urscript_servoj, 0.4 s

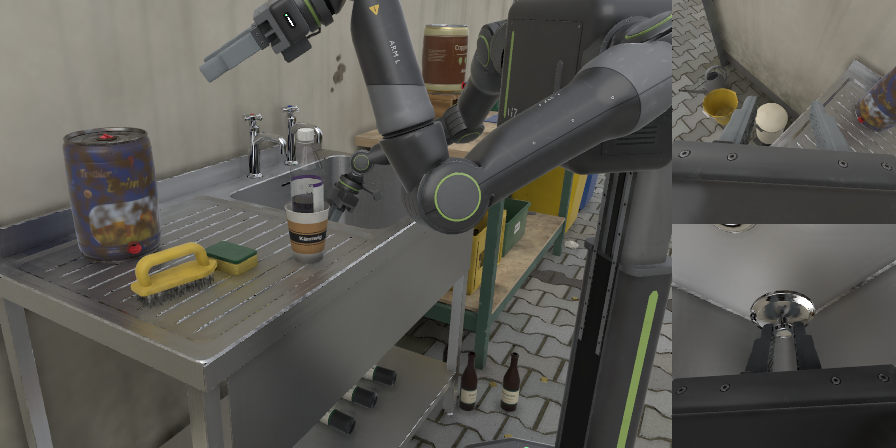R joints -13 52 76 68 -42 -25, 388 -588 174, 48 3 -88, -4 100 1, 19. L joints 60 12 105 12 -104 -164, 684 167 690, 84 -11 -53, -9 -99 6, 55. Torso joints 803. Camera 695 904 756, -20 -91 -35, -98 21 0
servoj([-0.2318, 0.9024, 1.3349, 1.1897, -0.7373, -0.4290]) # right
rq_move(210) # right
servoj([1.0419, 0.2074, 1.8252, 0.2049, -1.8137, -2.8677]) # left
rq_move(128) # left
set_torso([0.803])

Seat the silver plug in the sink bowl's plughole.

servoj([-0.1878, 0.7804, 1.0100, 1.2633, -0.5385, -0.5403]) # right
rq_move(224) # right
